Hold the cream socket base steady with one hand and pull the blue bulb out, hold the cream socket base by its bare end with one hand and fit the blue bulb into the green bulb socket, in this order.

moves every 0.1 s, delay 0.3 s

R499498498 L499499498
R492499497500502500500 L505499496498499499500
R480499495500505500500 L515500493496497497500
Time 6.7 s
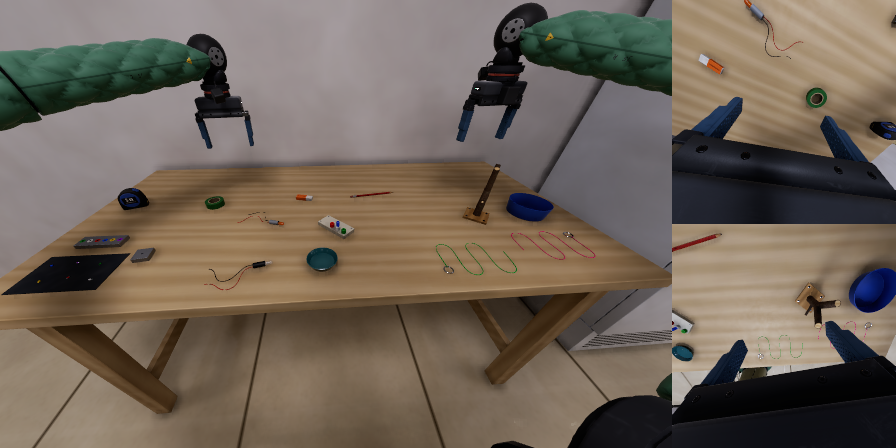C535 R597542406500600500597500523110e673513307 L421552422500600500403500477110e358514312

R465501492500508500500 L527501488493495496500
R454502488500511500500e482481517 L535503485490494494500
R448503487500513500500e479477518 L539504483489493493500
R447504487500513500492e477478520 L540505482488492493500
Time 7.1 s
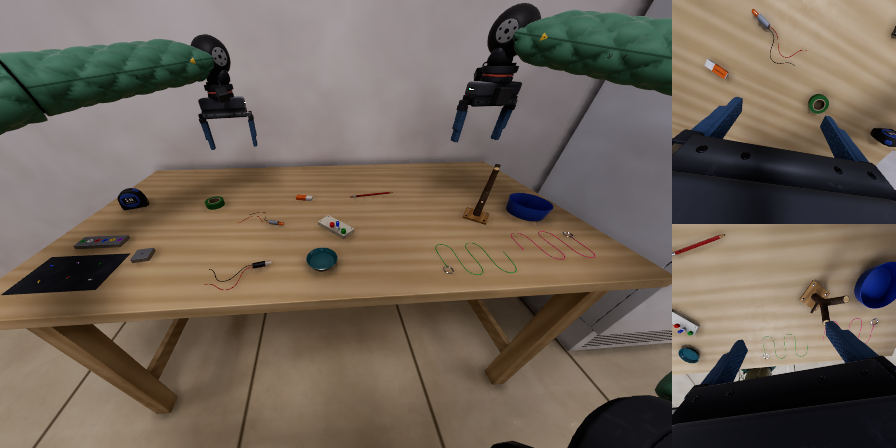C535 R589542404500600500599500516110e671511310 L427552419504600494404502473110e360514315

R446507486500513500500e475480522 L541507482488492493500
R448508487501513500484e474481522 L540509483488492493500
R448510487500513501500 L540510483488492493500
R447512487500513501491e473494530 L540512483488492492500e515518516
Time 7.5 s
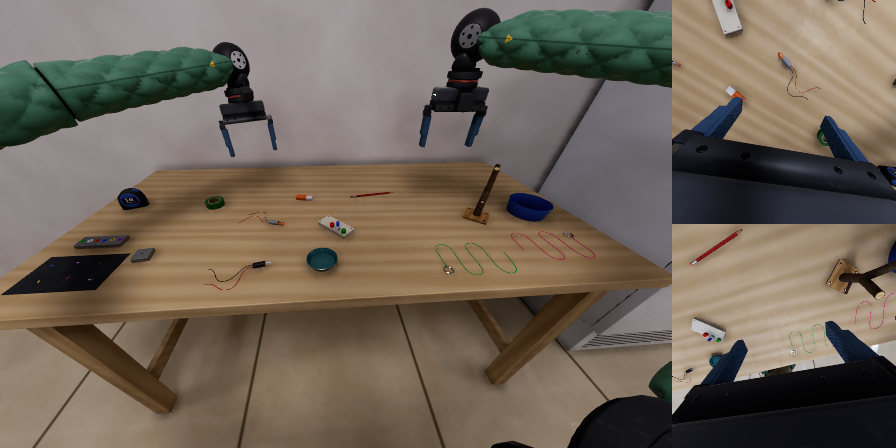C535 R567545398501600500600499497102e663501316 L445555412515596478408506462110e365518320

R448515488500513501500 L539515484488493492500e514520515
R449518488500513501492 L538516484488492493500e514522515
R451518488500513500500 L536518484488492493500e512526514
R452520488500513500492 L536519485489492492493e511528513
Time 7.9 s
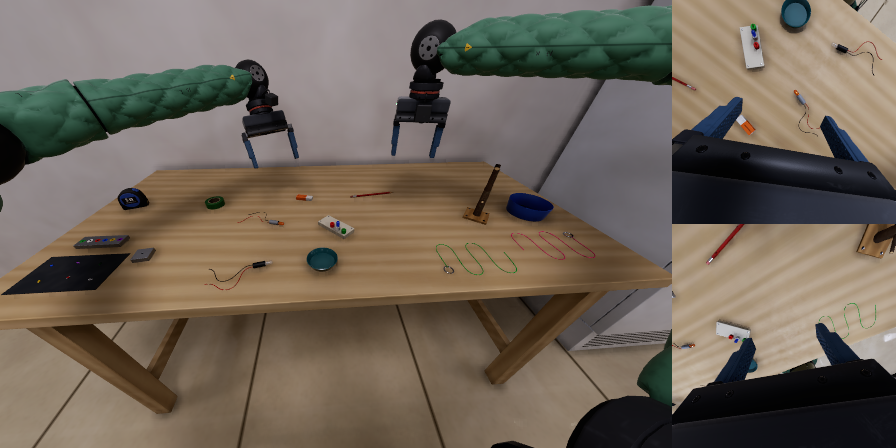C535 R545551393500600500597500477085e652496325 L463561406528589464414508450110e370524325

R452525488500513500500 L534523486489492492500e511529513
R455528489500513501492 L531526487488492493488
R458531490501513501500 L528528488488493493500
R461536490501513501491 L526531489488493492493
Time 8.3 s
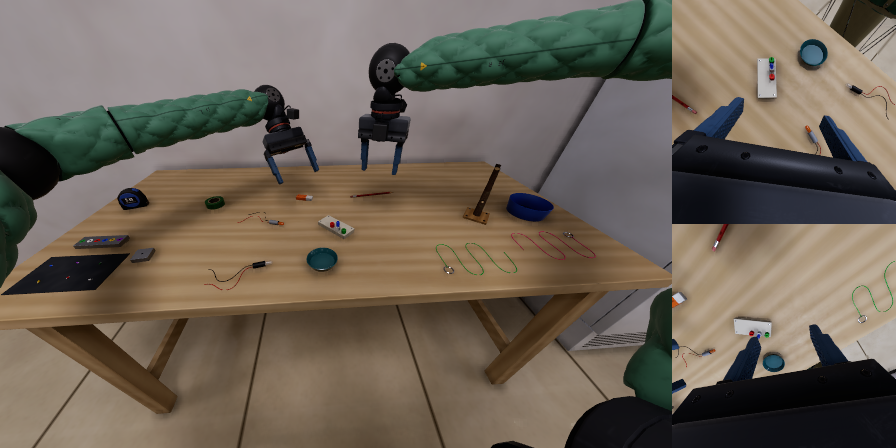C535 R525561388501600500591499459069e638490334 L478570400542578454421507439103e373533329

R467536491500512500500e466502525 L522530491489492493500
R473535493500511500492e469504523 L517528493490493494492
R481529495500509501500e477507518 L511522495493495495500
R488524496500507501500 L508518496494496496500
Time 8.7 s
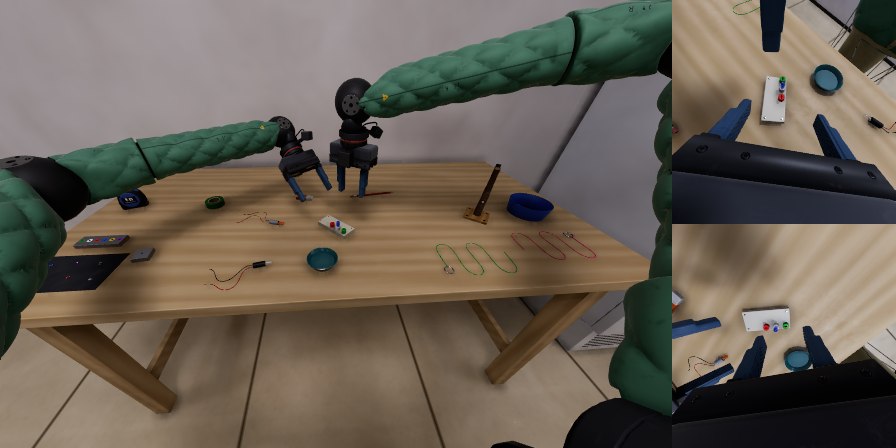C535 R508576384501600500581499442052e624488344 L490584396555564447429503430088e374547331

R493514497 L504511497496497497500
R497504498501501500500
hold
hold
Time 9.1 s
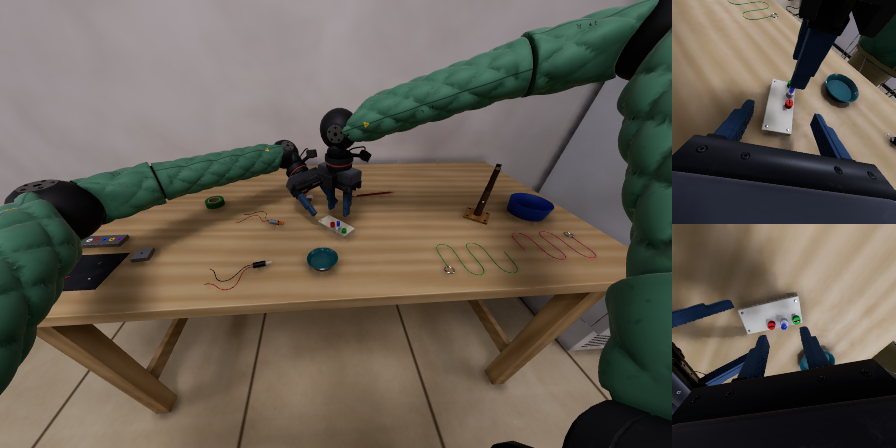C535 R503587383500600499575499434044e617490348 L494592395562556445433500425080e374555332

hold
hold
hold
L499497498
R499497498
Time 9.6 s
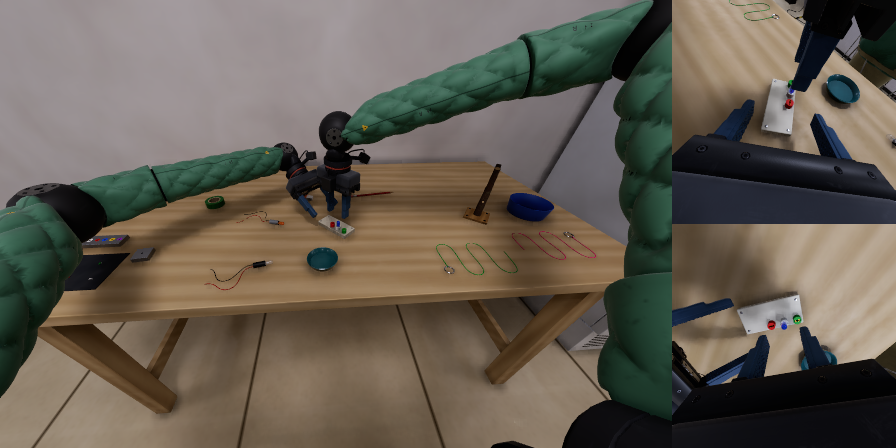C535 R503587383500600500575500434044e617490348 L494592395562556445434500425080e374556332

hold
hold
hold
hold
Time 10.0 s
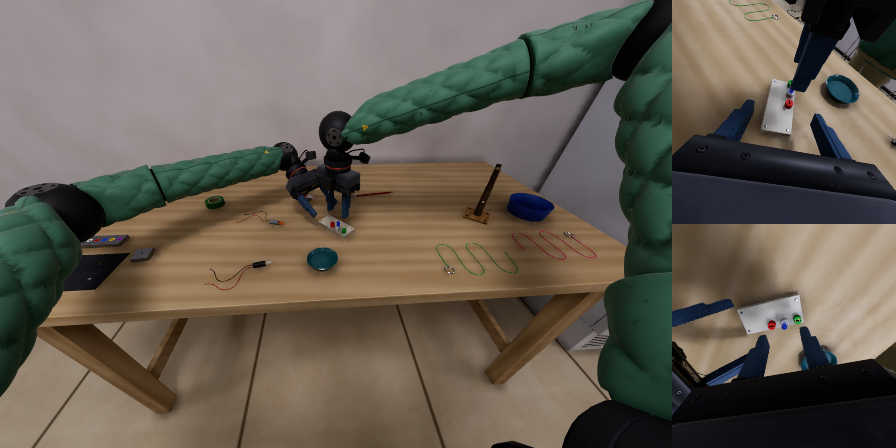C535 R503587383500600500575500434044e617489348 L494592395562556445434500425080e374555331

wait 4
R501502500500500500495 L504501496500500500496
R501506500500500500490 L508504494500500500492
R501509500 L509510493e506506503
R501511499500500500486e495508508 L507513495500500500496
R500512499e494507509 L503515496
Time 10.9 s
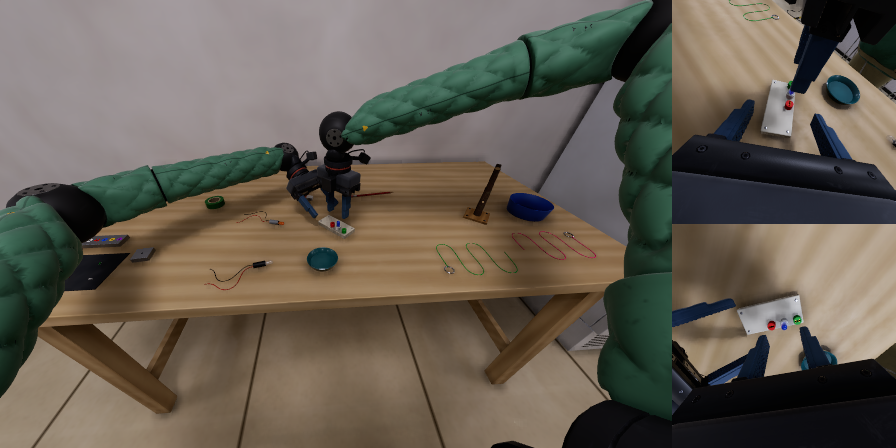C535 R503588383500600500575500434044e617490349 L496593394562556445434500425072e375556332

R499511499500500500481 L501513498501499500496
R499511498e497515510 L499512498
R499508499500500500488e500517510 L499507499500500500492
R500506499e499514508 L500504499
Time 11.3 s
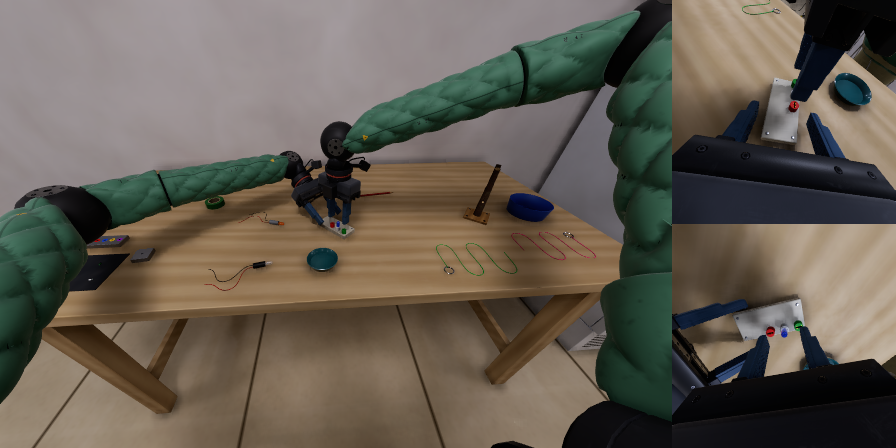C535 R503594383500600500575500434032e616493350 L498600393562556445434500425064e375558332

R500504499
R499501499
R499499499
R500499499500500500480 L499498499500500500460
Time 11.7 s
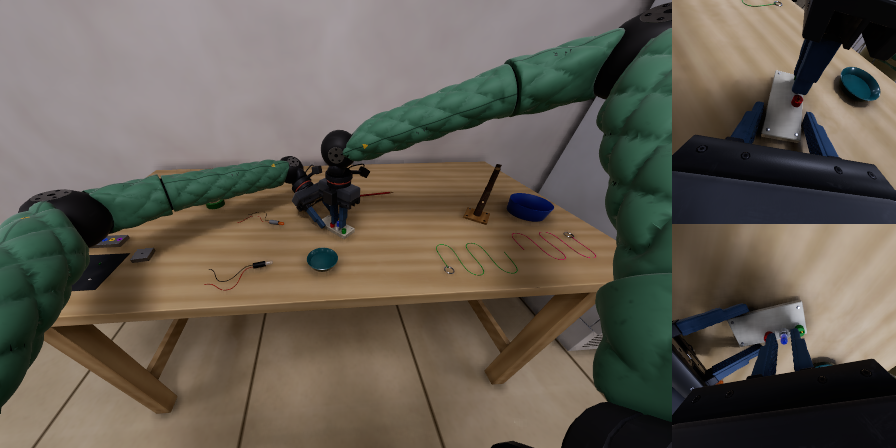C535 R503597383500600500575500434020e617496352 L498602392562556445434500425056e375559332

L499498499500500500460
L499498499500500500490
L499498499500500500490
L499498499500500500490
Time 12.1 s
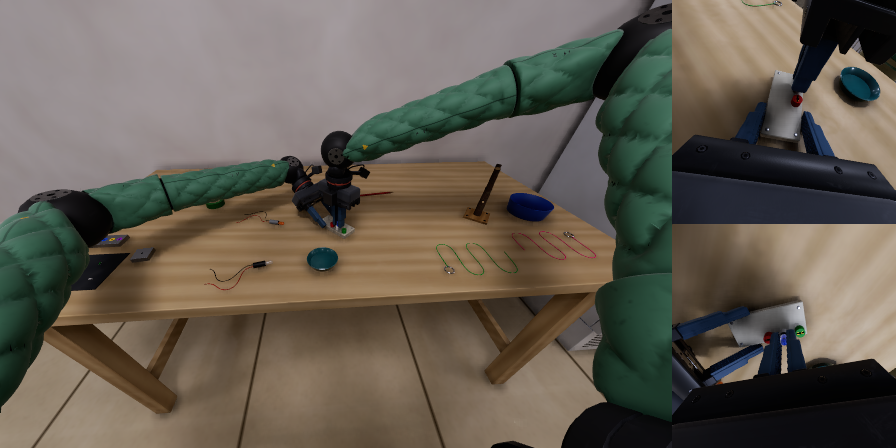C535 R503597383500600499575500434008e617496352 L498602392562556445434500425049e375559332

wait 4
R499497499 L499503499501500501500
R499495499 L499506499
R499492499 L499507499502500502500
R499489499
R499486499
R500484497 L499507499501500501500
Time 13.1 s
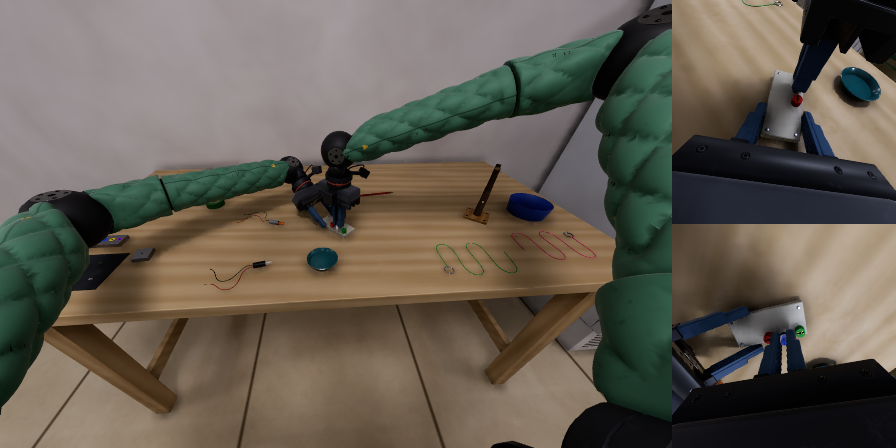C535 R503597383500600500575500434008e617496352 L498602393562556446434500425049e375559332

R504486494
R508490491
R509497491 L500505498
R508501492
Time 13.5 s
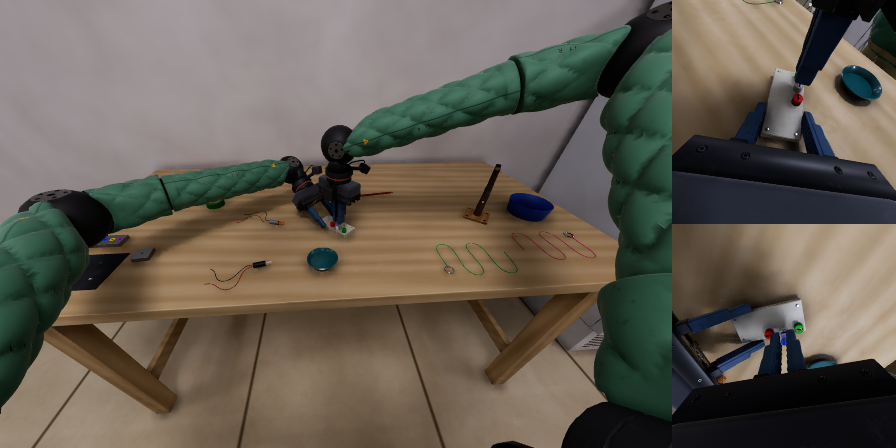C535 R504593383500600500575500434008e619495351 L498602393562557446434500425049e375559333

R505502494e501502501
R502502496
hold
R499499499
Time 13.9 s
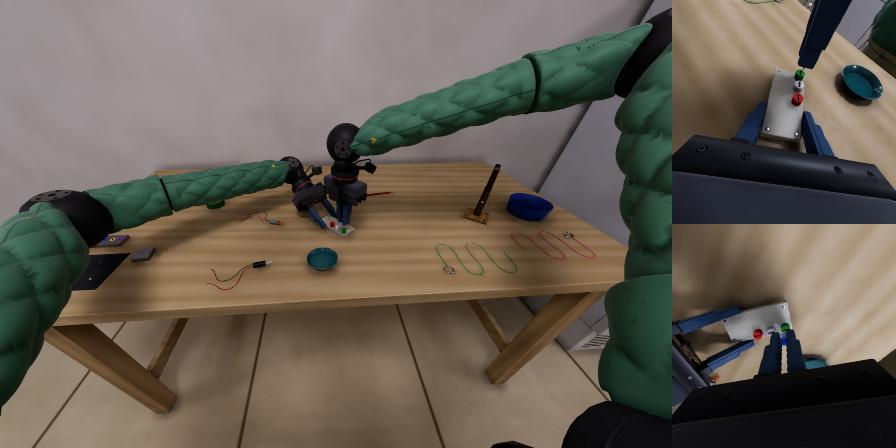C535 R507593380500600500575500434008e622495349 L497603393562557446434500425049e375559333

hold
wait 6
R499502500
R499505500
R499505500
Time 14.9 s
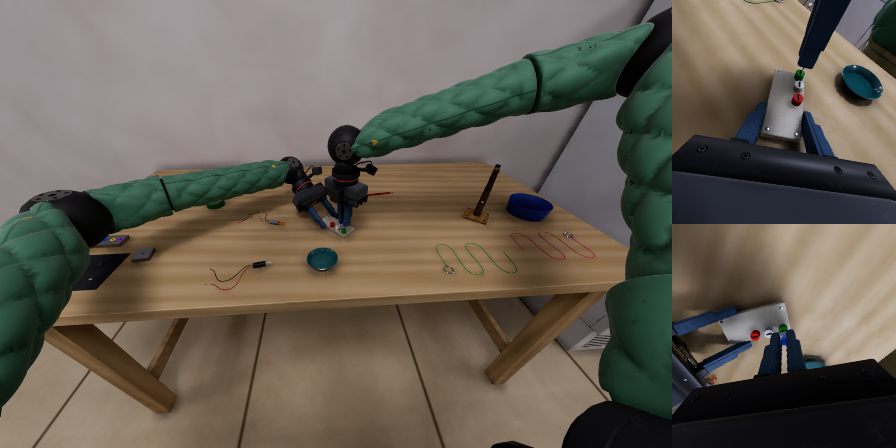C535 R507593380500600499575500434008e622495349 L497603393562557446434500425049e375559333

R499504499
R500504499
R500506499
R500509499
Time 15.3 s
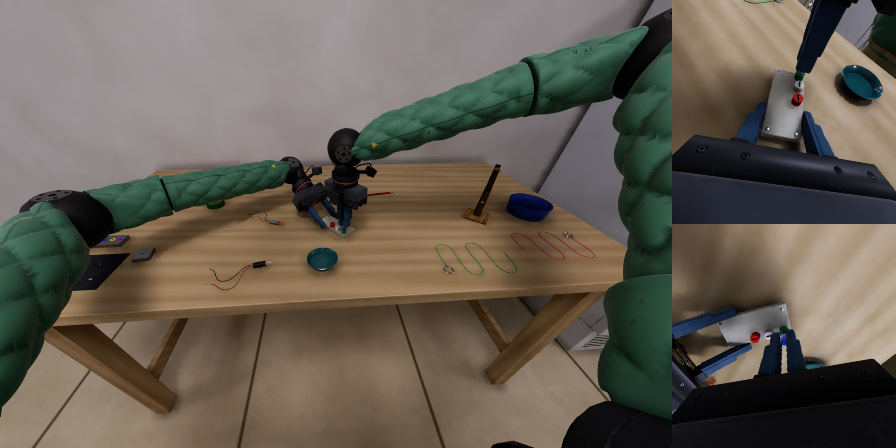C535 R507596380500600499575500434008e622496350 L497603393562557446434500425049e375559333

R500510499
R500509499
R500505499
R500503499
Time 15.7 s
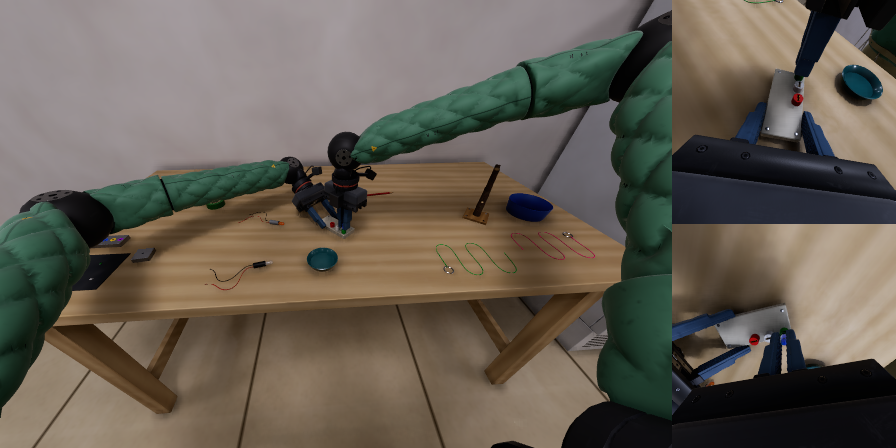C535 R507598380500600500575500434008e622498351 L497603393562557446434500425049e375560333

R500500499
R500498499
R500497499
R500496499
Re495498502
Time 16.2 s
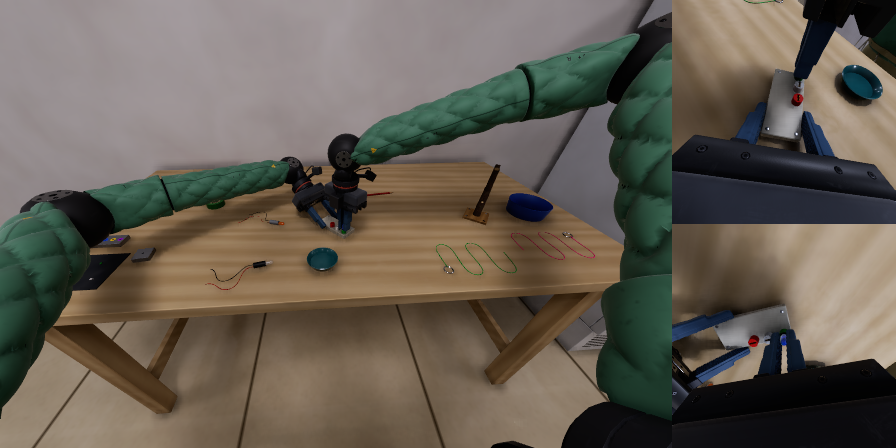C535 R507598380500600499575500434009e622498351 L497603393562557446434500425049e375559333

hold
hold
R499498499501500500513 L499501498
L499497498500501500521
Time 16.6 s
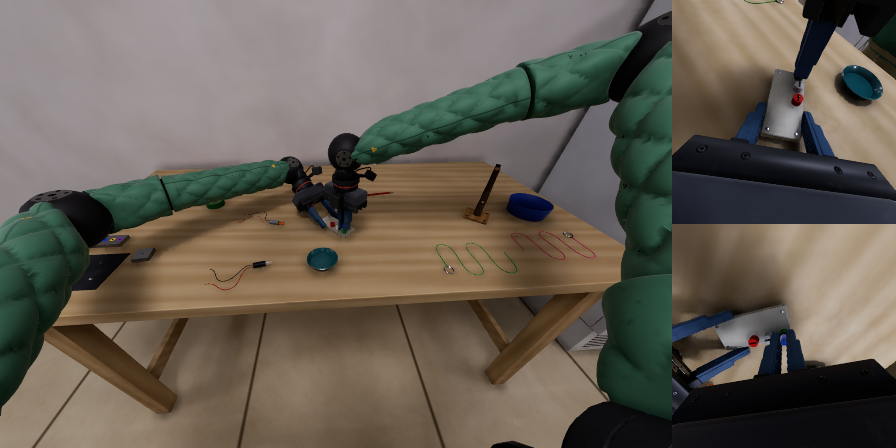C535 R507598380500600500575500434009e622497350 L498603393562556446434500425049e375560332

L500496498
R500499498
L499497498500500500500
R499498498
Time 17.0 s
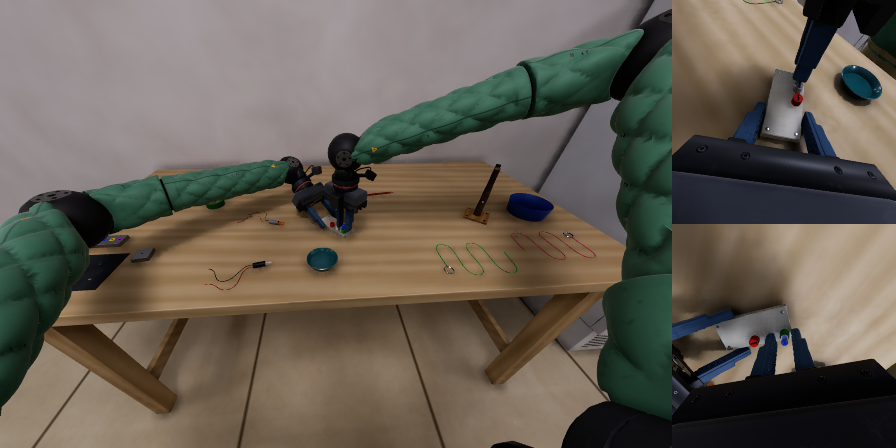C535 R507597380500600500575500434022e622496350 L497602393562556445434500425070e375559332

R499491499 L496493501
R500483499 L492486505
R502472496 L486477511
R504464494500500500518e505490491 L482473515
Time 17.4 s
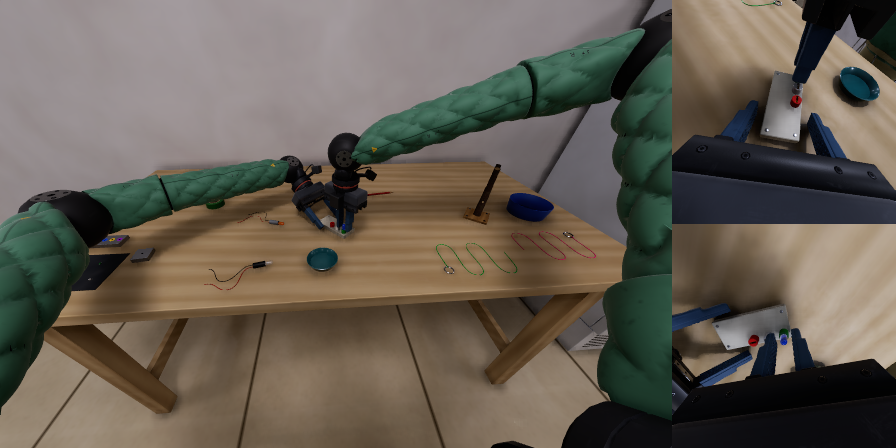C535 R507596380500600500575500434022e622496349 L497601393562556445434500425070e375559332

R507459492 L479470518
R509461490 L478471518
R510469490 L481476516
R508477491e506496493 L485483512
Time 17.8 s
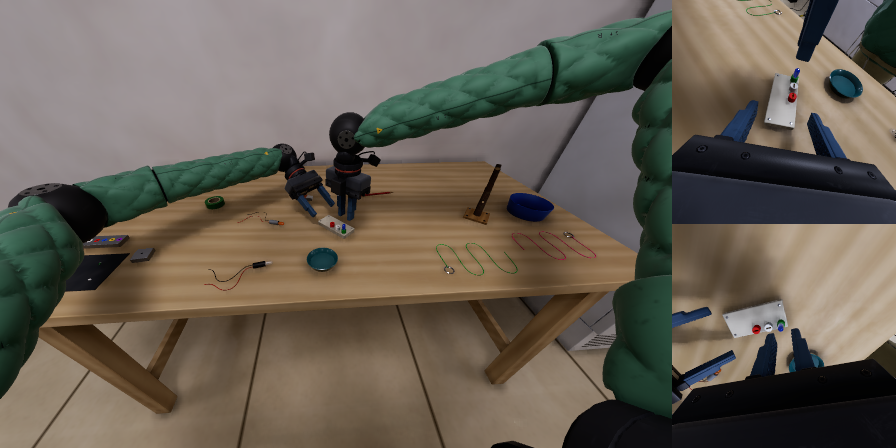C535 R509583378499600500575501434029e626491344 L490591399562556445434500425070e374554332

R505487494 L491490507
hold
hold
hold
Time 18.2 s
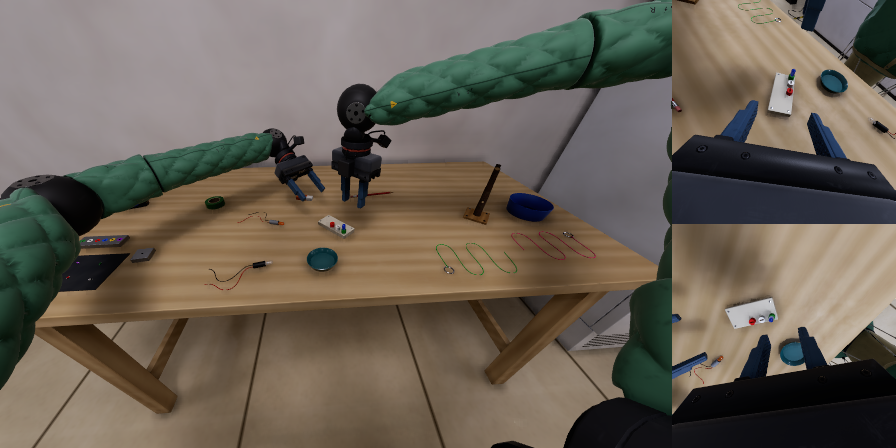C535 R513573375499600500575501434040e631489339 L483583405562556445434500425070e375551332

hold
hold
hold
hold
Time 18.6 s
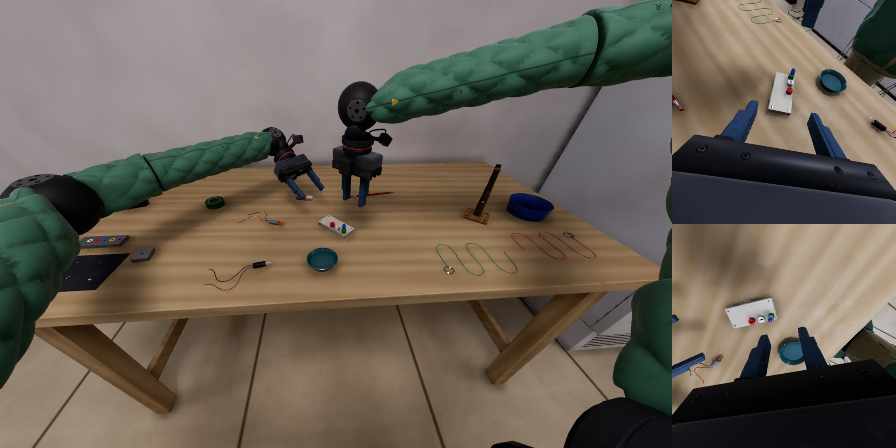C535 R513573375500600500575500434040e631489339 L483583405562556445434500425070e375551332

hold
hold
hold
hold
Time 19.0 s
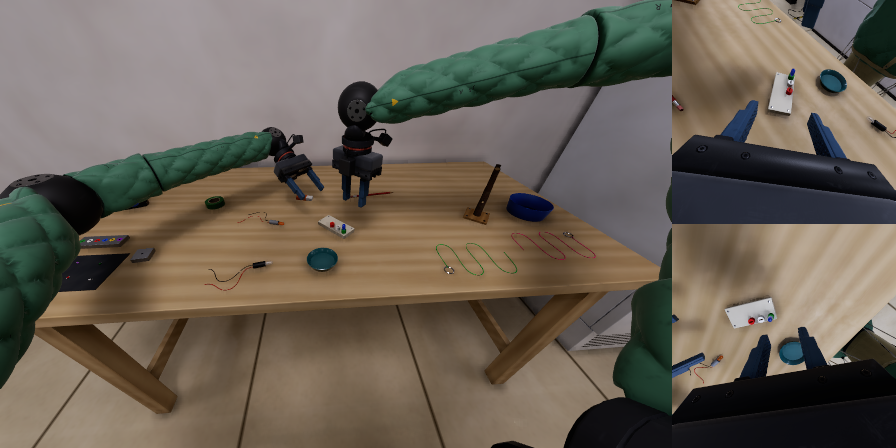C535 R513573375500600500575500434040e631489339 L483583405562556445434500425070e375551332

hold
hold
hold
hold
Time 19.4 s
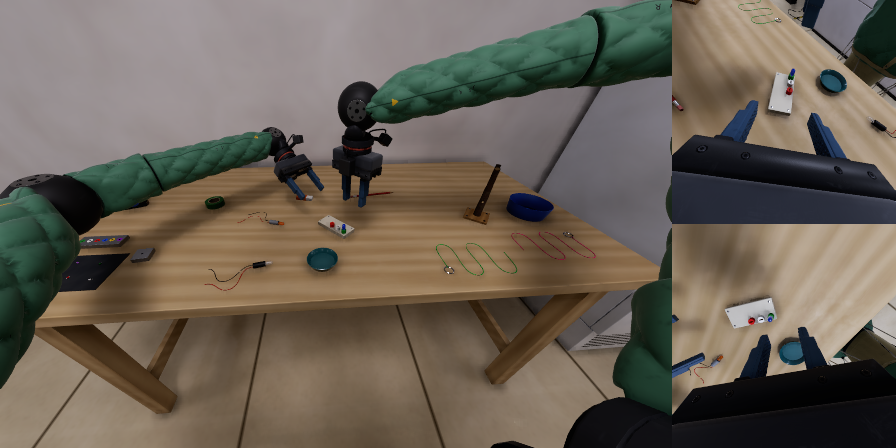C535 R513573375500600500575500434040e631489339 L483583405562556445434500425070e375551332

done
